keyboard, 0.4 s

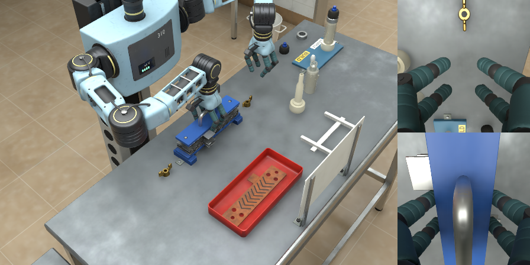R -17 1080 1103, 0 100 0, -74 0 67, 51, tips 18 -34 131, 19 34 131, -19 34 131, -19 -33 131. L 171 1036 1311, 0 100 0, -74 0 67, 29, tips 18 23 131, 19 -23 131, -19 -23 131, -19 22 131. Base. Camera 1162, -3 72 70, 100 5 0

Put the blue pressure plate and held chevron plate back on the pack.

R> f9 x15
